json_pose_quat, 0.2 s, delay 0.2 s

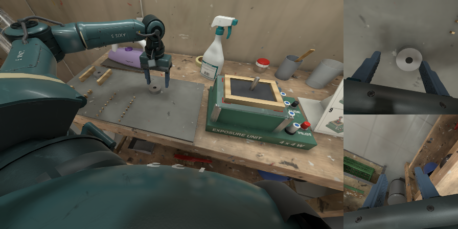R 289 -366 163, 1 -1 -100, 49 87 -1, 50. L 447 378 64, -1 0 -100, -35 94 1, 72. Base. Head 36 50. Camera 91 45 429, 52 38 -77, 59 -81 0
{"right": {"position": [0.289, -0.366, 0.163], "rotation": [0.006, 0.252, 0.968, -0.004], "gripper": 0.050}, "left": {"position": [0.447, 0.378, 0.064], "rotation": [0.002, 0.180, -0.984, -0.003], "gripper": 0.072}, "base": [0.000, 0.000, 0.000], "head": [0.628, 0.874]}

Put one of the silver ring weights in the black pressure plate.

{"left": {"position": [0.442, 0.397, 0.054]}, "head": [0.625, 0.874]}
